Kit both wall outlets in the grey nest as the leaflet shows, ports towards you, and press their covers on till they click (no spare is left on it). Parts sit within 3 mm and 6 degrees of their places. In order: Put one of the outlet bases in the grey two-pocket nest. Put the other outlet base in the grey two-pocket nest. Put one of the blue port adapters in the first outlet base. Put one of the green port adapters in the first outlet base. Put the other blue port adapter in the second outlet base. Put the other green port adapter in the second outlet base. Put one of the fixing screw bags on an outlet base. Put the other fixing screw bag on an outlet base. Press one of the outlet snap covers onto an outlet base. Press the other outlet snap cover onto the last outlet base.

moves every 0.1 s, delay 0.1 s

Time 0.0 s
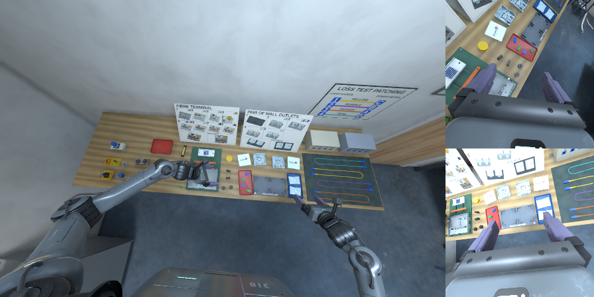C569 R600697262492577564599514496094e592624145 L489712290565576507531482407094e389630242

hold
B501497497
B503490491
B506480481
B508470472
B511462463
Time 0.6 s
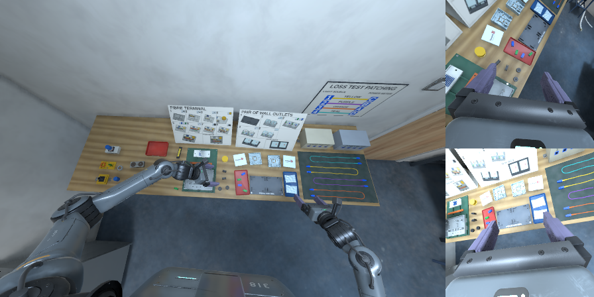C569 R608701262494577564599514493094e598628145 L498715293565576505528482406094e398634247

B513454456
B514447450
B515441445
B516438441
B516436439
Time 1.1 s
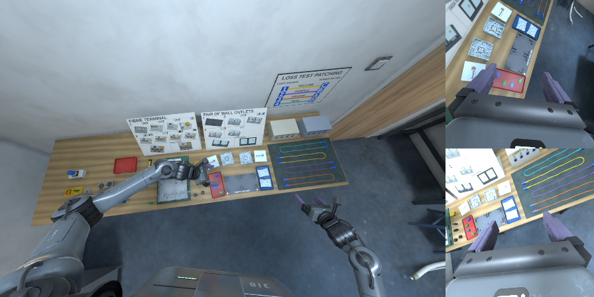C569 R611697260495577564599514491094e598624144 L502711294565575503526482405094e400630251

B516435439
B516436439
B515439442
B514443446
B514448451
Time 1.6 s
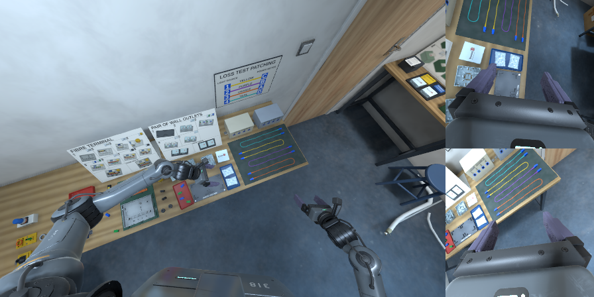C569 R607695261496577564599514491094e593621145 L498709294565576503525482405094e396628252

B512455457
B510463464
B508472473
B506482482
B503492491
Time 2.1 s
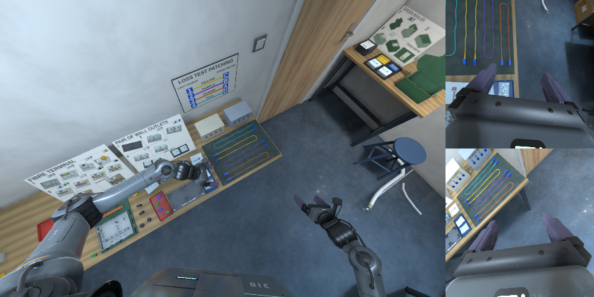C569 R599697263494577564599513493094e588624147 L489712295565575504528482406094e388631250

hold
hold
hold
hold
hold
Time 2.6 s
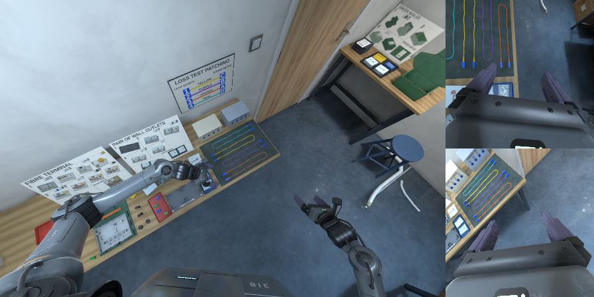C569 R599697263492577564599514496094e591624146 L488712290565576507531482407094e389630242

hold
R500503500 L500503500
R500510500e500509500 L500510500e500509500
R500518500e500518500 L500518500e500518500
R500523500e500522500 L500523500e501522500
R500524500e499521501 L500523500e501521500
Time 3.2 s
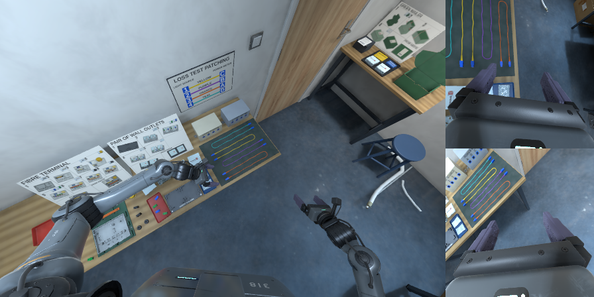C569 R600700261492577564599514496094e592626145 L490714289565576506530482406094e391632242

R500522500e499521500 L500522500e501521500
R499520500e500520500 L500521500e500521500
R500519500e500520500 L500520500e500520500
R500519500e500520500 L500519500e499519500
R500516500e501519499 L499516500e498519500
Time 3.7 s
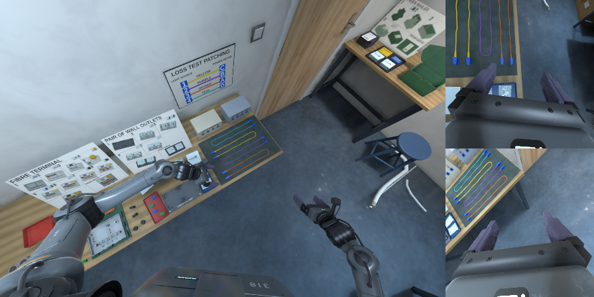C569 R599700263493577564599514494094e589625147 L489714293565575505529482406094e389631247

R500509500e502513498 L499509500e497514500
R500502500 L500502500
hold
hold
hold
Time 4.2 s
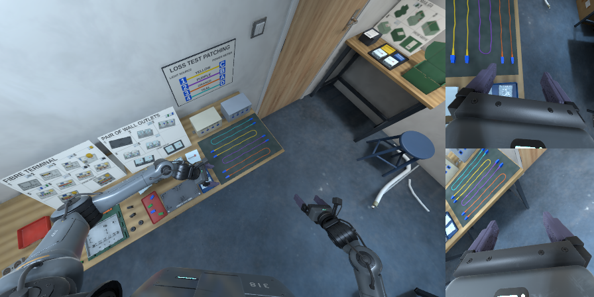C569 R599696262492577564599513496094e591623146 L488711291565576506530482407094e388630243

hold
L499502501500499500500
L497506506500494502500
L492514514499487505500e502500501
L485522522499480508500e502500503
L476527529499472509500e503501502
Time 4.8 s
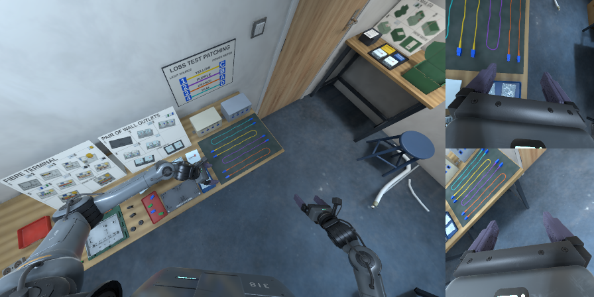C569 R599697263492577564599513496094e591623146 L484717296558580517548484414094e389630243

L466531532500465510500e503502501
L456531534501460511500e504502501
L447528533503455510500e505503501
L440523528505453509500e504502501
L435516521508453507500e504502501
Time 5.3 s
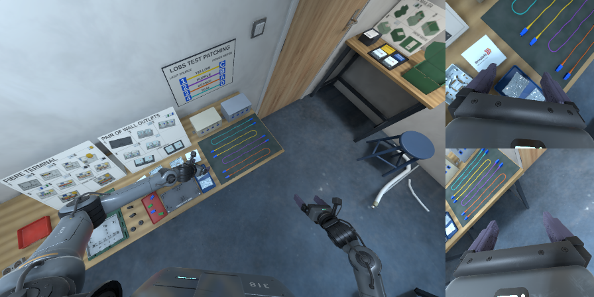C569 R599697262492577564599513496094e591623146 L459732313516586549596498472094e391631244

L435509516511454506500e504502501
L439503509512458504500e505502501
L447499503512464503500e504502501
L455496500511471502500e503502501
L468496498509479501500e502502501
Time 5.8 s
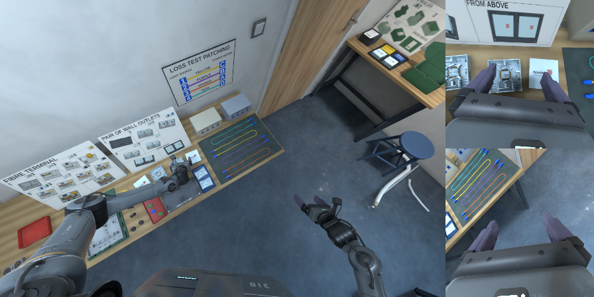C569 R599697262492577564599514496094e591624146 L429734318470574560590502543094e393632244

L480497498506487501500e502501501
L492499499503494501500
hold
hold
hold
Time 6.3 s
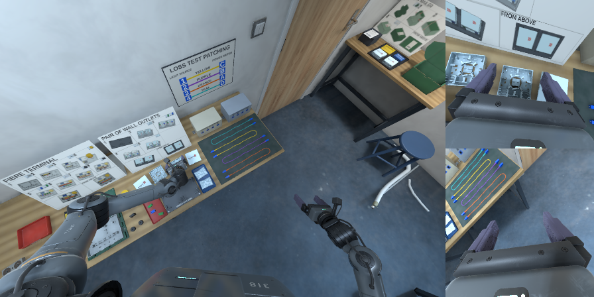C569 R599697262492577564599513496094e591623146 L423733317462570560584500554094e394633245

L500506500
L500512499
L501519498
L500522498
L500519498
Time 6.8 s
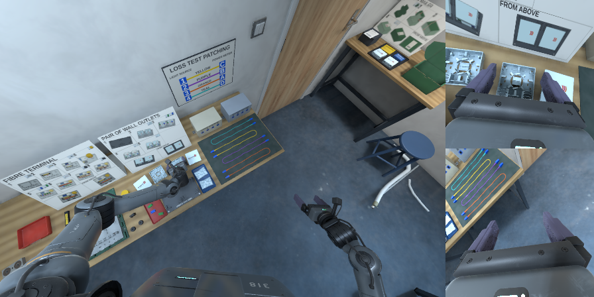C569 R599697262492577564599513496094e591623146 L423740317462570560584500554094e399636244

L500513499
L500510500
L500508500
hold
L500501500
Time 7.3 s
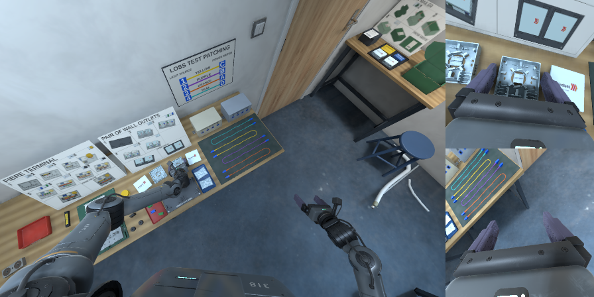C569 R599697262492577564599513496094e591623146 L423746316462570560584500554094e403638244

L501500500499500500486
hold
L500500500
hold
hold
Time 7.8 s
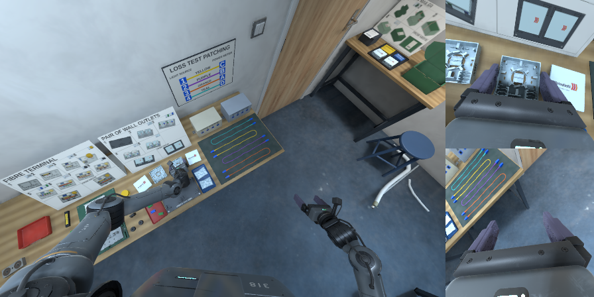C569 R599697262492577564599514496094e591623146 L424746316462571559584501554085e403638244

hold
L500500500500500500492
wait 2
L500493500
L501486497
L506480486500501500500
L515479472
L521484460500501500500
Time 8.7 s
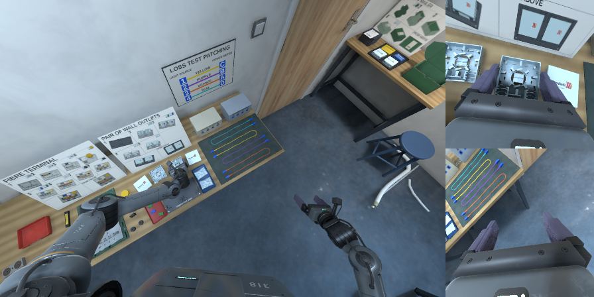C569 R598697263492577564599514496094e591623146 L426739312462571560585500553085e396635243

L524490454500501500500
L524496451500501500500
L524501452500502501500
L522505457
L518508466
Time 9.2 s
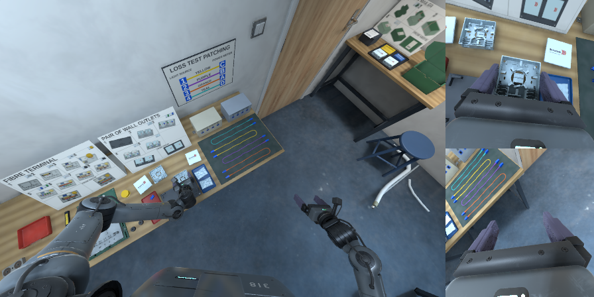C569 R599697262492577564599514496094e591623146 L439736287464571561586501551085e400636244

L511509478500500500500
L505509489
hold
hold
L500500500
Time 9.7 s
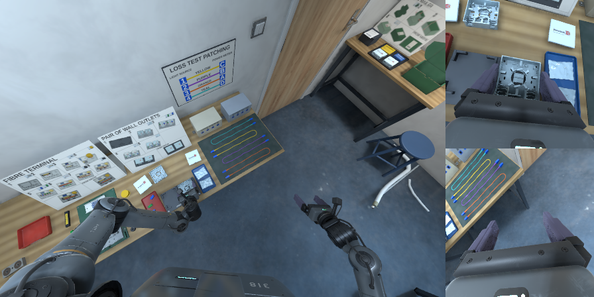C569 R599697262492577564599513496094e591623146 L443739279464571561586501551085e405639243

hold
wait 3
L500503500
L500505501
L500506500
L500507500
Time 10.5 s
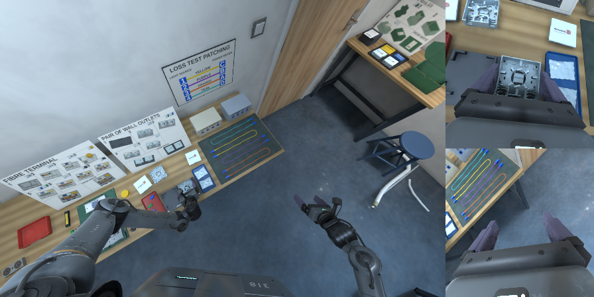C569 R599697262492577564599513496094e591623146 L443741279464571561586501551085e405640242

L500507500
L499507499
hold
hold
L499501499500500500500
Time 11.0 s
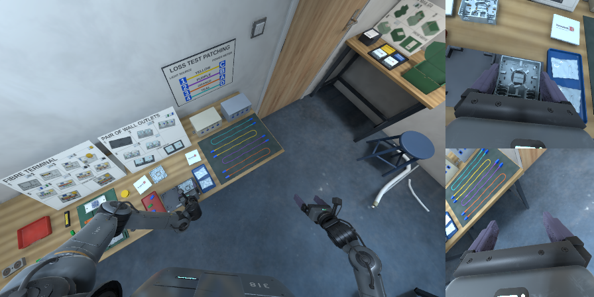C569 R599697263492577564599513496094e591623146 L443743279464571561586500551085e406641240

hold
hold
L499501499500500500510
hold
hold
hold
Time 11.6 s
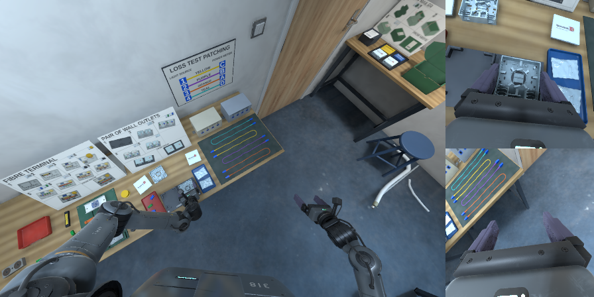C569 R599697263492577564599513496094e591623146 L443744279464571561586501551086e407641240

L500500500
hold
L501498501
L500493500
L498486501
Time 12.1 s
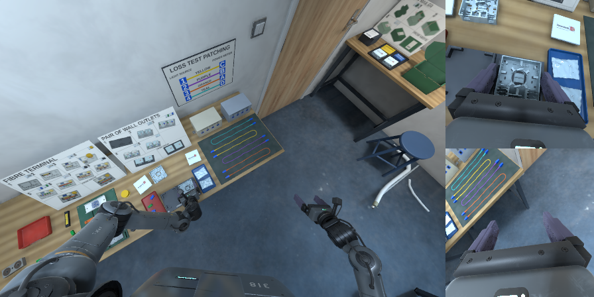C569 R599697262492577564599514496094e591623146 L443743279464571561586500551094e406641241

L486479507500499500500
L472477514500498500500
L459482519500498500500
L452489521500497500500
L450494522500497499500
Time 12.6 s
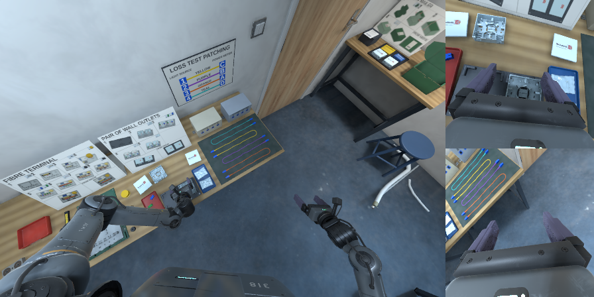C569 R599697262492577564599514496094e591623146 L429733285462571560585500553094e390631243

L450497523500497499500
L449500523499497500500
L450502522499498500500
L455505520500498499500
L463508516500498499500
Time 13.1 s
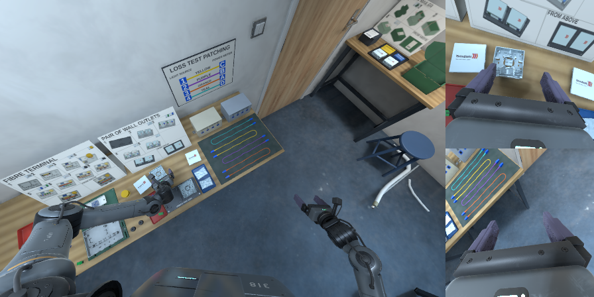C569 R599697262492577564599514496094e591623146 L401733297460571557582500557094e377623236

L476509510500498500500
L489508505
L497505502
hold
hold
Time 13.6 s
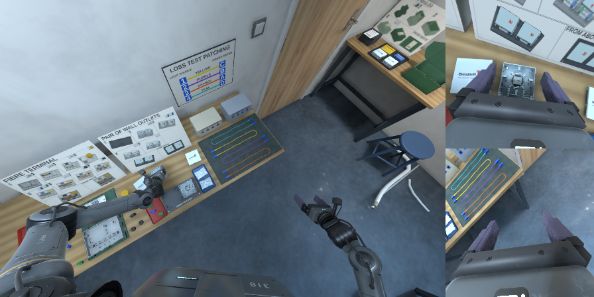C569 R599697262492577564599513496094e591623146 L392737301459572556581500559094e377624236

hold
hold
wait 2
L501508500
L502515500
L503516499
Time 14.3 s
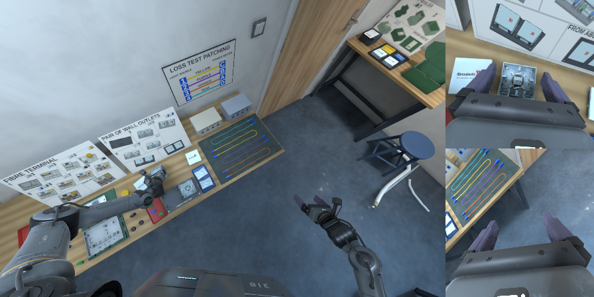C569 R599697262492577564599513496094e591623146 L393740301459572556581500559094e380626236

L501514500
L500512500
L500510500
L500506500
hold
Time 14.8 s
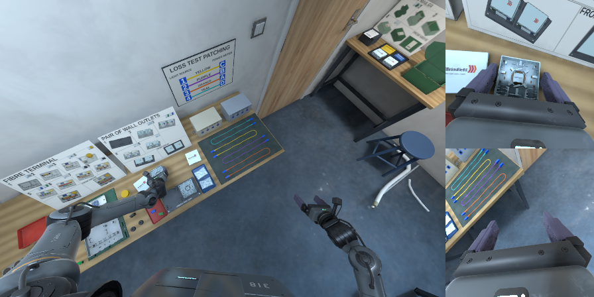C569 R599697262492577564599513496094e591623146 L393746301459572556581500559094e384630236

hold
L501500500500499500486
hold
hold
hold
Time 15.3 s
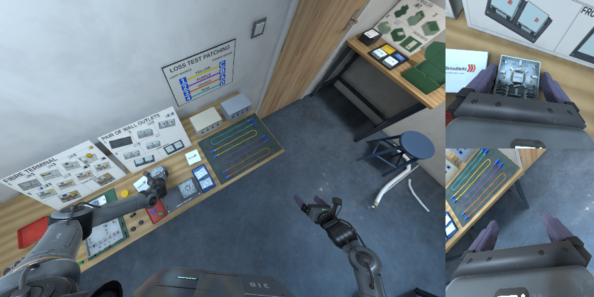C569 R599697262492577564599513496094e591623146 L393746301458571556580500560094e384630236

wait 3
L500500500500500500492
hold
hold
L500493500
L502485497
L509479485500502500500
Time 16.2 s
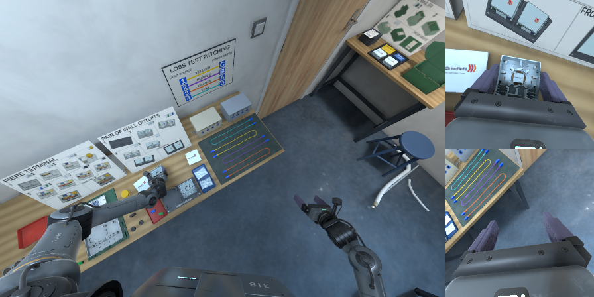C569 R599697262492577564599513496094e591623146 L394744301458572556580500560085e382628236

L519479472500503500500
L527484461500503500500
L532490457500504500500
L534496455500504500500
L533501455501504500500
